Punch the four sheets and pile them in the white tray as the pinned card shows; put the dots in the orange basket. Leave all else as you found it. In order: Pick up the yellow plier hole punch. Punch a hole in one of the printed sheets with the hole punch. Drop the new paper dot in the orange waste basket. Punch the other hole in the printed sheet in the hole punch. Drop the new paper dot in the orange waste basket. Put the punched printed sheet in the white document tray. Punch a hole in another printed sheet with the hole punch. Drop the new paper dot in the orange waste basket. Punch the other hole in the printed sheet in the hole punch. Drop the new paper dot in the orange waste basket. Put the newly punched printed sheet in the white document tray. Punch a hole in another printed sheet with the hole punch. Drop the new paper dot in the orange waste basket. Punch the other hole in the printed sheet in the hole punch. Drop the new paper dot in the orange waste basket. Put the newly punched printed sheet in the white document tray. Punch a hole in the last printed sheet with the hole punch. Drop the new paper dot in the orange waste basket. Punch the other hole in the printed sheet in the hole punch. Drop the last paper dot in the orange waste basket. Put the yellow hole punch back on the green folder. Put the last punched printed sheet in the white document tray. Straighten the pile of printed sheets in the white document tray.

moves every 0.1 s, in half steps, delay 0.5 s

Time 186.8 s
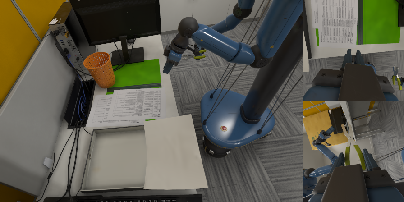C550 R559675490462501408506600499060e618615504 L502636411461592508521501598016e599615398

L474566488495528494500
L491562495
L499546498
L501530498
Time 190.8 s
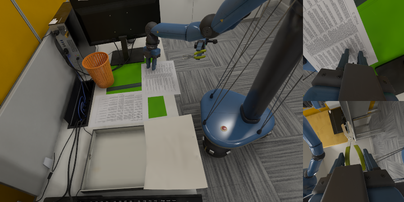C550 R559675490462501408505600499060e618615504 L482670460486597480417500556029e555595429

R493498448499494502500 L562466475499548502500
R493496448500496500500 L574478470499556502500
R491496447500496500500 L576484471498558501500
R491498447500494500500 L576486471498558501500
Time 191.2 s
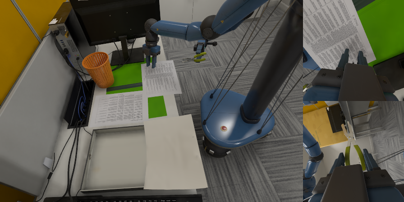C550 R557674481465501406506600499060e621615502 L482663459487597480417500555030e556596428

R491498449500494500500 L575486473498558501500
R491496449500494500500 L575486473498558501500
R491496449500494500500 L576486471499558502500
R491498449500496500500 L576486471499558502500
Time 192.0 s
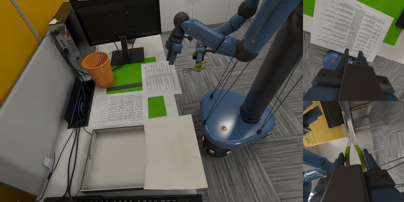C550 R554673457474501404506600500060e624615502 L512653449473596496482499598030e589614407

hold
R500500500
hold
R498500499
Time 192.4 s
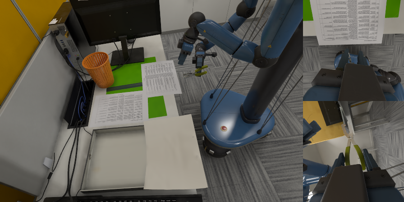C550 R553673445478501403506600500060e622615504 L525650445471596504513500599030e603615397

R482502499
R464504495501502502500
R464504493
R475502494499500502500
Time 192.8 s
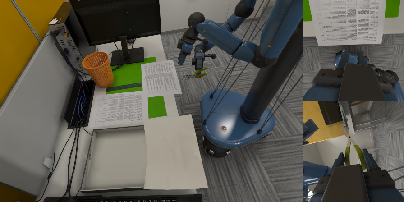C550 R552673443478501402505600500060e621615504 L524650445471596504513500599030e603615397

R481498494
R483496495
R487496496
R489494496
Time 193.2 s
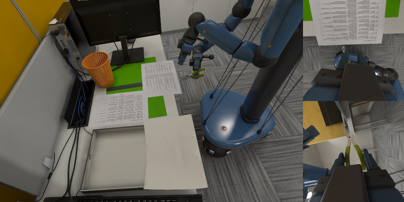C550 R547674442477501403504600500060e616615503 L524650445471596504513500599030e603615397

R492496498
hold
hold
hold
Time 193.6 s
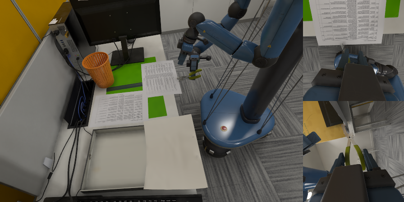C550 R543674441478501403504600500060e611615503 L524650445471596504513500599030e603615397

R502500501500500500492
hold
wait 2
R500498500500500500496
hold
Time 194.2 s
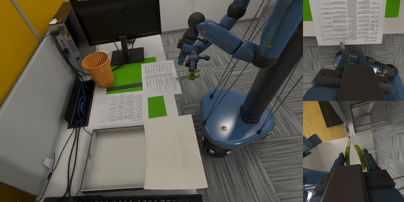C550 R541673441478501403504600500060e610615503 L524650445471596504513500599030e603615397

hold
hold
hold
hold
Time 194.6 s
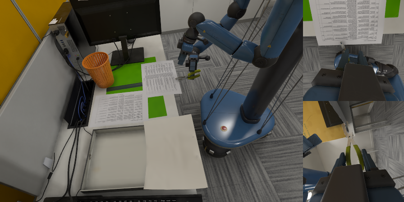C550 R542673441478501403504600500050e610615503 L524650445471596504513500599030e603615397

L502504486522490511540
L504510472543480524540
L507510464550478528540
L507506464552478528540
L506504466552478528540
L504504468550478528535
L503504470545478524500
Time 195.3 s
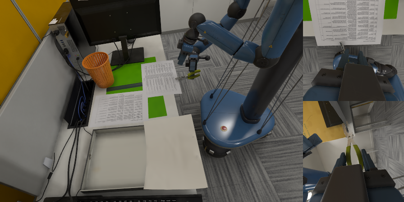C550 R541673441478501403504600500050e610615503 L524651444468594509510494599030e607615394

L505504470542480521500
L504508474538482518500
L502514480538484514500
L502518488537486509500
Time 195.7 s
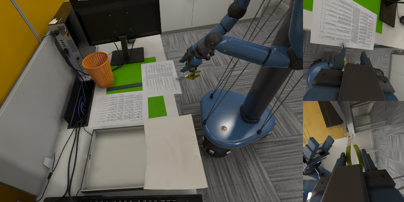C550 R542673440478501403504600500050e610615503 L526653436445576535499458591055e631610385

L500522492536486507500
L500526494536488507500
L500528494538488505500
L499528496541488504500
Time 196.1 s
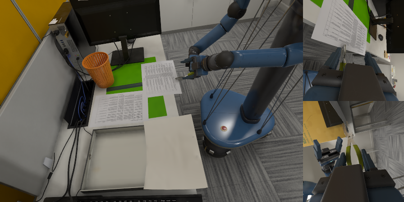C550 R542673441478501403504600500050e610615503 L527654430428552546496431572076e645605389

L499530496545486503500
L500534494547486504500
L490532499541492504500
L476524509532500504500
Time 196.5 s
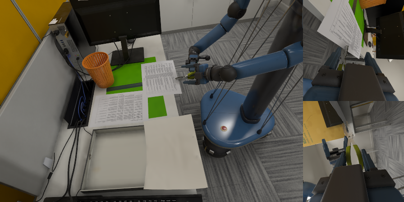C550 R541673441478501403504600500050e610615503 L527660428420532550494412547076e645605396

L468514522522508503500
L464506529510514503500
L463502531501518502500
L466502529501520502500
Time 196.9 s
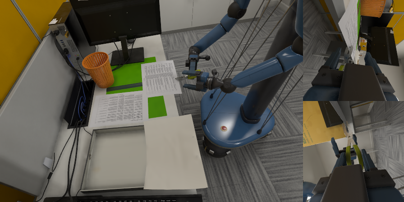C550 R542673441478501403504600500050e610615503 L527667427415515550494402519076e639608397

L477502520502514501500
L491500508
hold
hold
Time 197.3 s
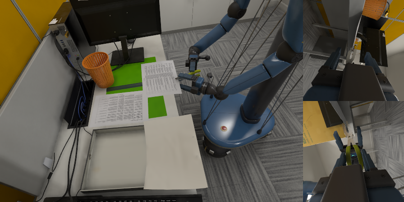C550 R541673441478501403504600500050e610615503 L520671430417503555497400502076e626612396

R500500500500500500492
R500500500
hold
hold
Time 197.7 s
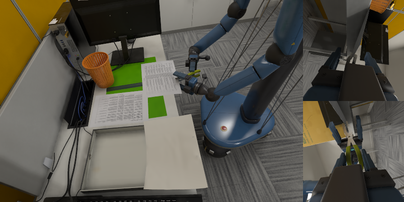C550 R541673441478501403504600500050e610615503 L515671435422502563498400501076e618614397

hold
hold
R500498500500500500492
hold
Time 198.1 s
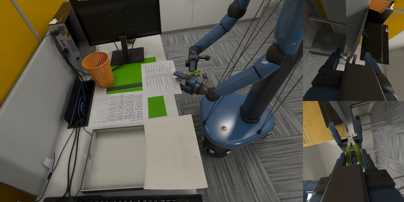C550 R541673441478501403504600500050e610615503 L515671434422502563498400501076e618614397

hold
hold
hold
hold
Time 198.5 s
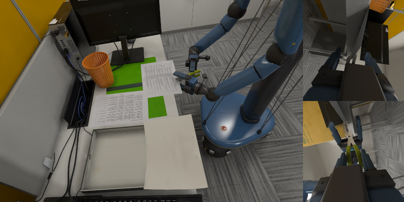C550 R541673441478501403504600500047e610615503 L515671434422502563498400501076e618614397

R500500500500500500512 L511498491498494499500
L522498482498488499500
L527498479499488498500
L525498479499488498500
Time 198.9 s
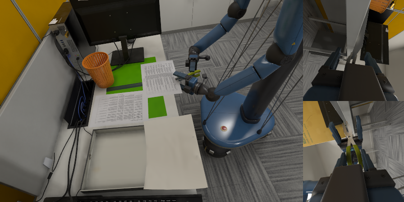C550 R541673441478501403504600500047e610615503 L515671434422502563498400501076e618614397

L525498479500486500500
L525498480498486499500
L525498479499488498500
L523498480499488498500
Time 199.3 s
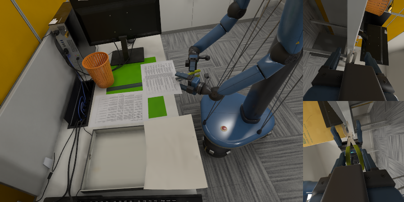C550 R541673441478501403504600500060e610615503 L519671432419503559498400502076e622613397

L514498488
hold
hold
hold
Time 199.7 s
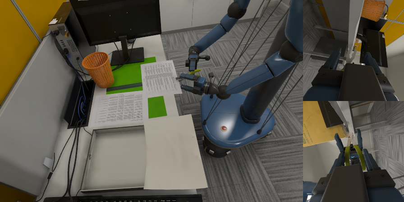C550 R541673441478501403504600500060e610615503 L524670428414505550496400503076e631611396

hold
hold
L500500500500498500460
L500500500500498500460
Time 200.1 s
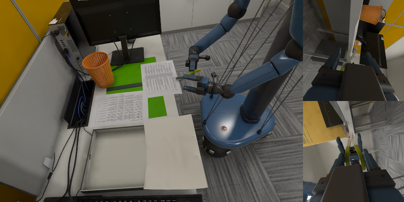C550 R541673441478501403504600500060e610615503 L527670425412506547495400503076e635610396

L502500501500500500460
hold
L501498498500500500460
L500498500500500500460
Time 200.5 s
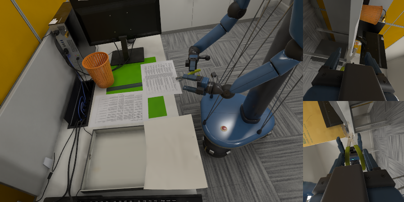C550 R541673441478501403504600500060e610615503 L527670425412506546495400503076e635610396

L500500500500500500460
L500500500500500500464
hold
hold
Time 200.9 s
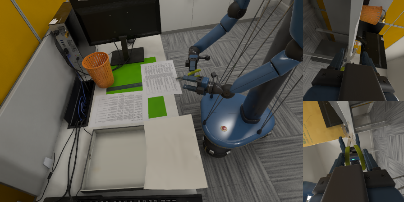C550 R541673441478501403504600500060e610615503 L527670425411506546495400503050e635610395

hold
hold
L499496502496502501500
L500482506477508499500
